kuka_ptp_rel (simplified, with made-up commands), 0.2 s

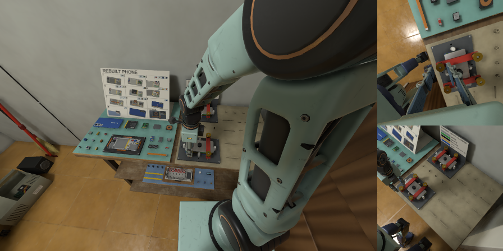R joints -23 10 0 134 0 36 120, 332 127 85, 0 0 -100, 99 -13 0, 39. Torso joints 369. Base. Head 0 49. Camera -2 135 639, 66 0 -75, 0 -100 0

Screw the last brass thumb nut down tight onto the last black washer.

PTP_REL {A1 1.95, A2 -3.55, A3 1.11, A4 -1.73, A5 -0.19, A6 5.30, A7 -13.66}
GRIP(49.9)
